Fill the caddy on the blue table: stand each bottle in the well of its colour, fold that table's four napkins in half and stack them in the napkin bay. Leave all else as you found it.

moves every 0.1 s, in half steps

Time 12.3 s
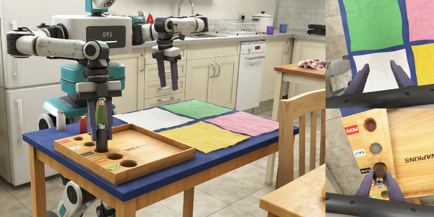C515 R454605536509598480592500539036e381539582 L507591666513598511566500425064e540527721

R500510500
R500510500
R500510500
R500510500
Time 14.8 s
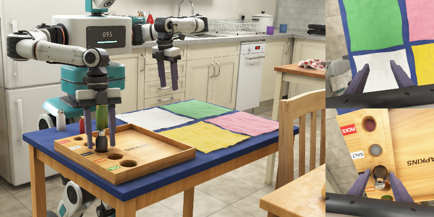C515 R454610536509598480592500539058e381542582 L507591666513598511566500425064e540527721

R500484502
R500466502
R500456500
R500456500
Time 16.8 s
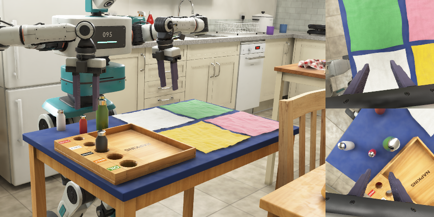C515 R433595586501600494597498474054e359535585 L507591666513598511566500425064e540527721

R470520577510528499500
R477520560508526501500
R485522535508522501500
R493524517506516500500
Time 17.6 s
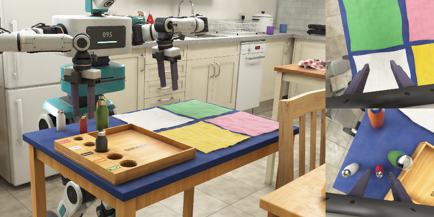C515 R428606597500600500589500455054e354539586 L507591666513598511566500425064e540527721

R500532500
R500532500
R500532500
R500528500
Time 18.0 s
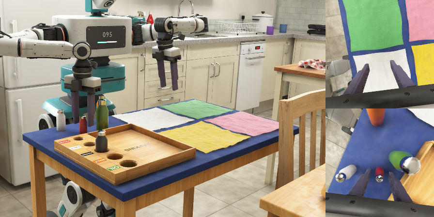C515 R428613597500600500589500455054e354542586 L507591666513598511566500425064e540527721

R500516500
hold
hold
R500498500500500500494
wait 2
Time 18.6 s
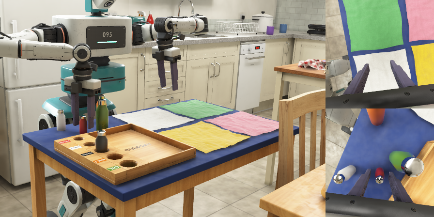C515 R428614597500600500589500455054e354543586 L507591666513598511566500425064e540527721

hold
R500500500500500500494
hold
R500500500500500500494
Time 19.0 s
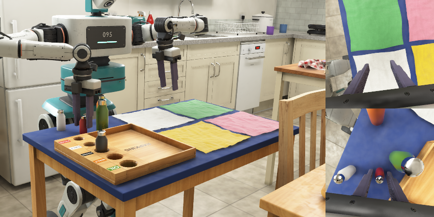C515 R428614597500600500589500455036e354542586 L507591666513598511566500425064e540527721

hold
R500500500500500500494
hold
R500500500500500500494
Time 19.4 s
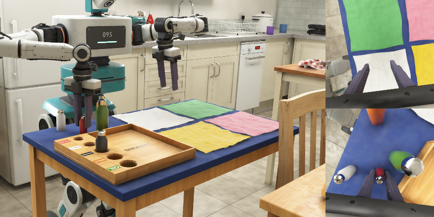C515 R428614597500600500589500455027e354542586 L507591666513598511566500425064e540527721

hold
R500500500500500500494
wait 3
R500478500
R500456500
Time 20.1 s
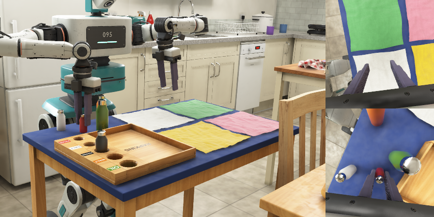C515 R428611597500600500589500455027e354542586 L507591666513598511566500425064e540527721

R500446500
R500450500e500480500
R502466494500496500500e500484500
R503482484500492500500e500492500
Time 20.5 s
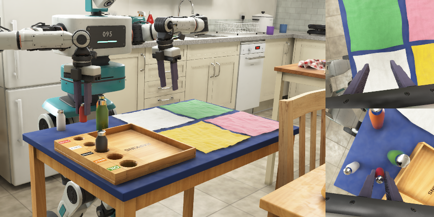C515 R429602596500600500590500457027e354538586 L507591666513598511566500425064e540527721

R503492462500490500500e498498500
R505496439500488500500e500500500
R507498417498486500500e506496500
R510498405498486500500e512498497
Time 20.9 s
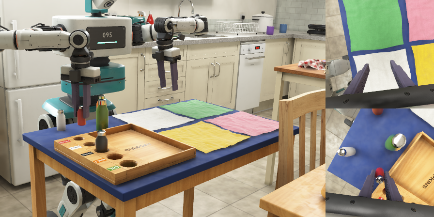C515 R430601582500600500594500466027e354538586 L507591666513598511566500425064e540528721

R510496403498486500500
R509498409498486500500
R506500425498486500500
R503500444498488500500
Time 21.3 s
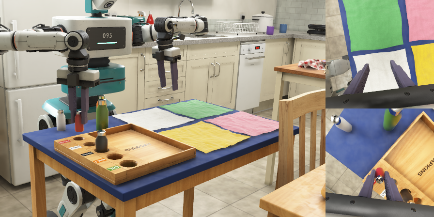C515 R431600563500600501597500476027e359538584 L507591666513598511566500425064e540528721

R503504468498492500500
R503508486498494500500
R500516496
R500520500
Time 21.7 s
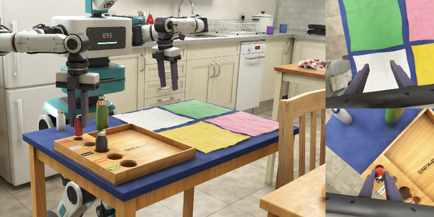C515 R432603560500600500598500479027e361539584 L507591666513598511566500425064e540528721

R500516502
hold
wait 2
R500500500
R498504500
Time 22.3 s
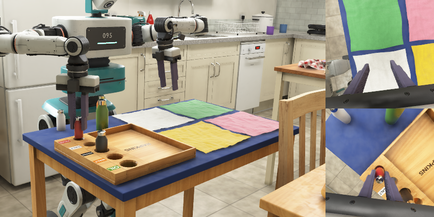C515 R432604561500600500598500479027e360539584 L507591666513598511566500425064e540528721

R498508500
R500510500
R500510500
R500510500
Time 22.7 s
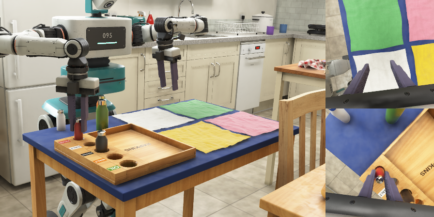C515 R432606561500600500598500479027e360540584 L507591666513598511566500425064e540528721

R500510500
R500510500
R500508500
R500508500
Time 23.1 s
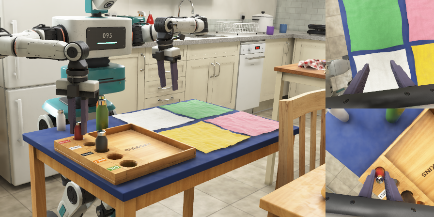C515 R432608561500600500598500479027e360541584 L507591666513598511566500425064e540528721

R500508500
R500510500
R500510500
R500510500
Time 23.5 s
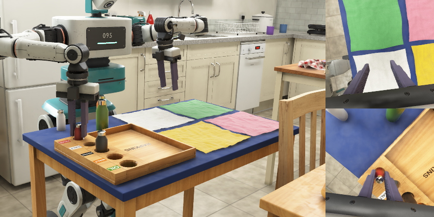C515 R432611561500600500598500479027e360541584 L507591666513598511566500425064e540528721

R500508500
R500508500
R500508500
R500500500
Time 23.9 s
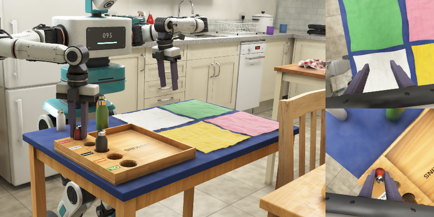C515 R432612561500600500598500479027e360542584 L507590666513598511566500425064e540528721

hold
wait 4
R500500500500500500522
hold
hold
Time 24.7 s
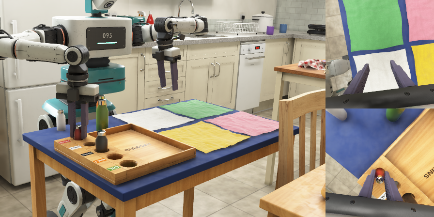C515 R432612561500600500598500479027e360542584 L507591666513598511566500425064e540528721

hold
hold
hold
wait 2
R500480500
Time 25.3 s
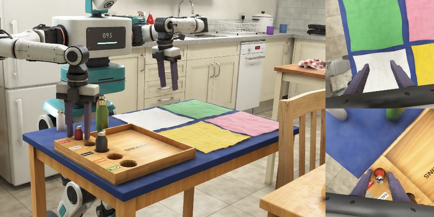C515 R432612561500600500598500479049e360542584 L507591666513598511566500425064e540528721

R500460500
R500452500
R500454500500500500513
R500460500
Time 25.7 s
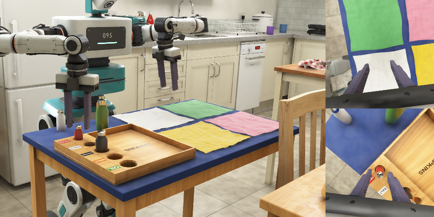C515 R432602561500600500598500479049e360539584 L507591666513598511566500425064e540528721

R498466502502498500500
R491476515504498500500
R483486532504498500500
R472490550504496500500
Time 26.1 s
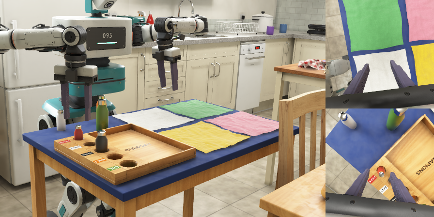C515 R430597564500600502598500480062e358538585 L507591666513598511566500425064e540528721

R461490567506496500500
R454492578508496499500
R453496582508496499500
R453500582508496499500
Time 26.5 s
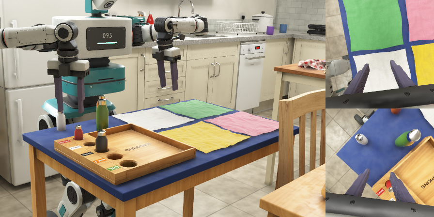C515 R420595580501600506599500484062e346539589 L507591666513598511566500425064e540528721

R455502582508496499500
R455506582508496499500
R453510582
R458512572508498499500
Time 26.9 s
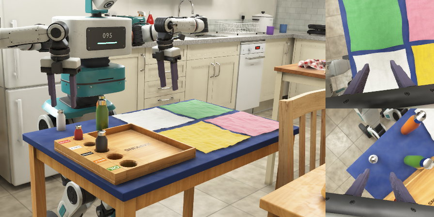C515 R410596598502600509599499486062e335540595 L507591666513598511566500425064e540528721

R468514555508496499500
R483518532506496502500
R493522515504498502500
R498530504
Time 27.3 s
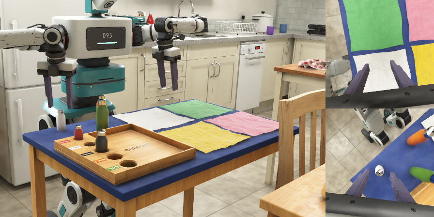C515 R406600606502599513599500488062e330541599 L507591666513598511566500425064e540528721

R500536500
R500540500
R500542500
R500540500
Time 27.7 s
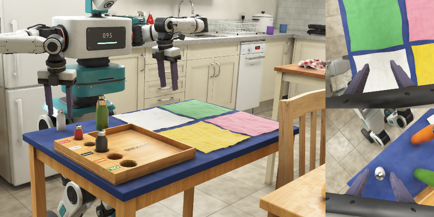C515 R406609606501599514599500488062e330543599 L507591666513598511566500425064e540528721

R500536498
R500522500
R500506500
hold
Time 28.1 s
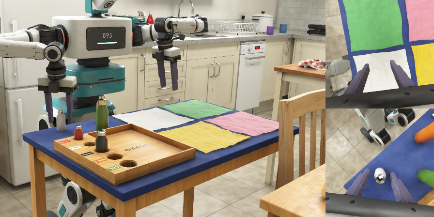C515 R406613606501599514599500488062e330543599 L507591666513598511566500425064e540528721

hold
R500500500500500500494
hold
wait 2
R500500500500500500494
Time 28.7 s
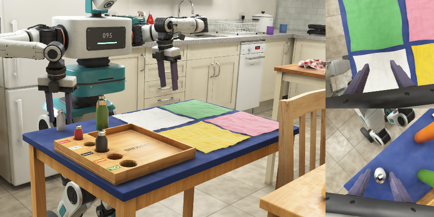C515 R406613606501599514599500488056e330543599 L507591666513598511566500425064e540528721

R500500500500500500494
R500500500500500500494
R500500500500500500494
R500500500500500500494
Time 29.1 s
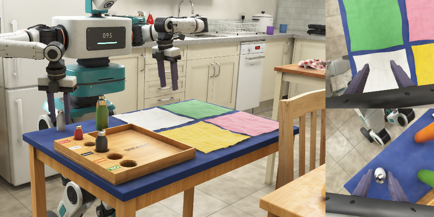C515 R406613606501599514599500488044e330543599 L507591666513598511566500425064e540528721

R500500500500500500494
R500500500500500500494
R500500500500500500494
R500500500500500500494
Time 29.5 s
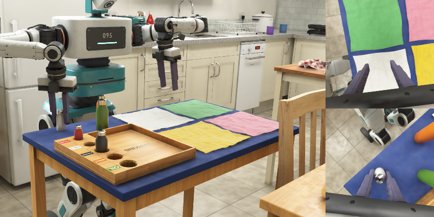C515 R406613606501599514599500488032e330543599 L507591666513598511566500425064e540528721

hold
hold
R500500500500500500494
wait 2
R500480500
R500462500
R500452500
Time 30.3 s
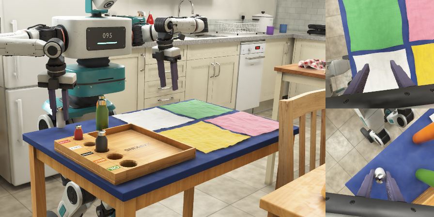C515 R406609606502599514599500488032e329543599 L507591666513598511566500425064e540528721

R500448500
R500446500
R500446500
R500450500
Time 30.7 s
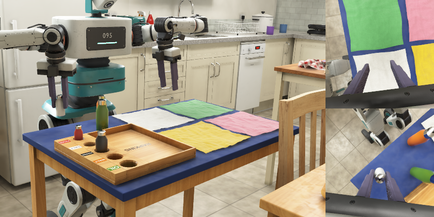C515 R406598606502599514599500488032e330541598 L507591666513598511566500425064e540528721

R502458500
R502472498500498500500e506490498
R502484496500494500500e504490500
R507490489500492500500
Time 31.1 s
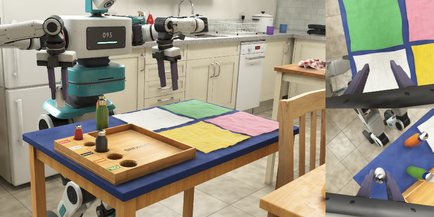C515 R406591606501599514600500490032e331539598 L507591666513598511566500425064e540528721

R514494479500490500500
R523496466500488500500
R528496456500488500500
R536496445500486500500
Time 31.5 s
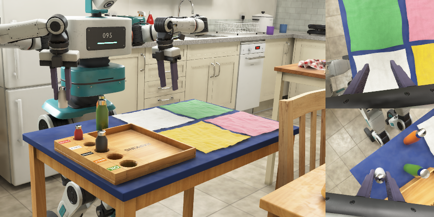C515 R410590599500599514600500499032e337539594 L507591666513598511566500425064e540528721

R543496436500486498500
R548496428498488498500
R550496422498488500500e558484475
R552496420498486500500e562484477
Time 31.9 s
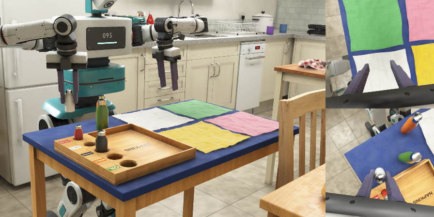C515 R420589583499599515600500509032e349537588 L507591666513598511566500425064e540528721

R553496417498486498500
R554498419498486498500
R552498422498486500500
R548498426498488500500
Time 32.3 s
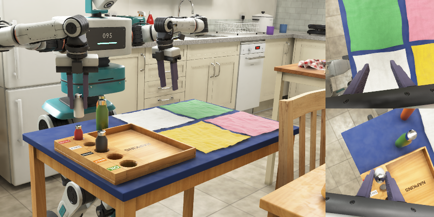C515 R432588566497599515598500520032e365535583 L507591666513598511566500425064e540528721

R545498432498488498500
R539498439496486498500
R532498449496486500500
R525498462498488500500
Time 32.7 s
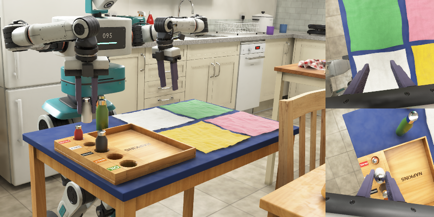C515 R440588554496599514596500528032e381534582 L507591666513598511566500425064e540528721

R518498472498490500500
R509502485498492498500
R503506494498494498500
R500514498
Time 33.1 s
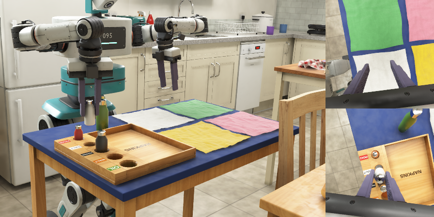C515 R443589549496599513593499536032e385534583 L507591666513598511566500425064e540528721

R500524500
R500532500
R498536500
R500538500
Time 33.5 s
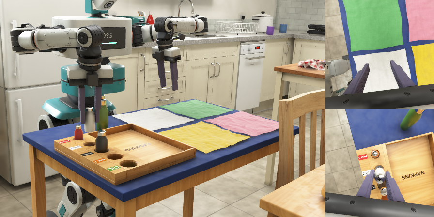C515 R443595549496599513593500536032e384537582 L507591666513598511566500425064e540528721

R500538500
R500534500
R500528500
R500516500
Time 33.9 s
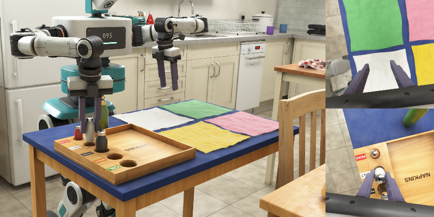C515 R443603549495599513593500536032e384540582 L507591666513598511566500425064e540528721

hold
hold
hold
R500502500
R500506500
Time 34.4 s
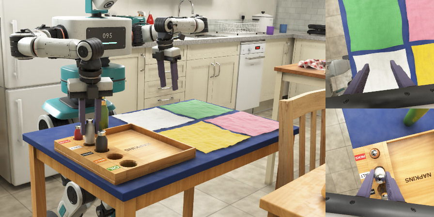C515 R443604549496599513593499536032e384541582 L507591666513598511566500425064e540528721

R498508500
R498508500
R500510500
R502510500
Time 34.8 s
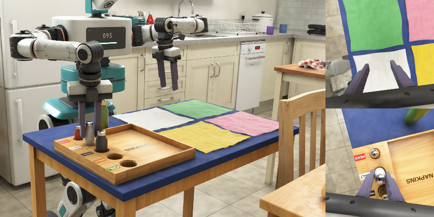C515 R443606549496599513593500536032e383541582 L507591666513598511566500425064e540528721

R502508500
R500508500
R500510500
R500510500
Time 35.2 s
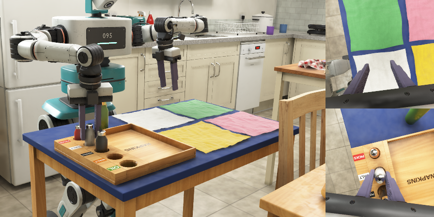C515 R443608549496599513593499536032e383542582 L507591666513598511566500425064e540528721

R500510500
R500510500
R500508500
R500508500
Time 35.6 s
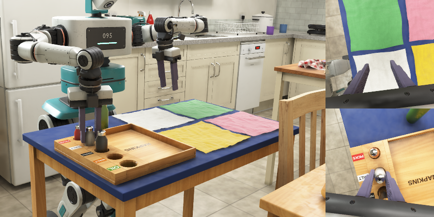C515 R443610549496599513593500536032e384543582 L507591666513598511566500425064e540528721

R500510500
R500510500
R500508500
R500500500
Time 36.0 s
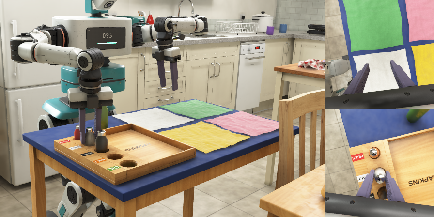C515 R443611549495599513593500536032e384544582 L507591666513598511566500425064e540528721

hold
hold
hold
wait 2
R500500500500500500519
